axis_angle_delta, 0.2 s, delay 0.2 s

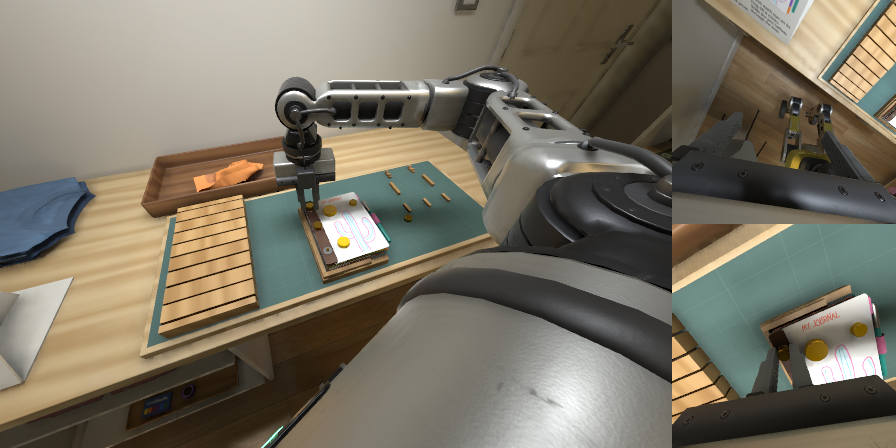R 416 -253 81, 0 0 -100, -53 -84 0, 17. L 298 248 364, 0 0 -100, 0 -100 0, 110. Base. Head -41 48. Camera 100 -52 420, 51 -45 -74, -66 -75 0

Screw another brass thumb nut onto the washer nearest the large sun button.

right position: -0.1 0.1 0.0; rotation: 0.00 0.00 -1.00 56.3; gripper: 0.0
left position: 0.0 0.0 0.0
base: 0.0 0.0 0.0
